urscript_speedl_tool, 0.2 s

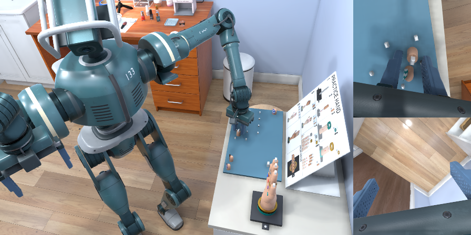R -366 546 389, 0 100 0, 81 0 59, 110. L 179 991 895, 0 100 0, -75 0 67, 29. Base. Camera 1036, -7 70 71, 99 10 0

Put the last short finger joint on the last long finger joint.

speedl(in_tool([0.000, 0.000, 0.000, 0.00, 0.00, 0.00]), a=5) # right
rq_move(0) # right
speedl(in_tool([0.000, 0.000, 0.053, 0.00, 0.00, 0.00]), a=5) # left
rq_move(187) # left
set_base([0.000, 0.000, 0.00])
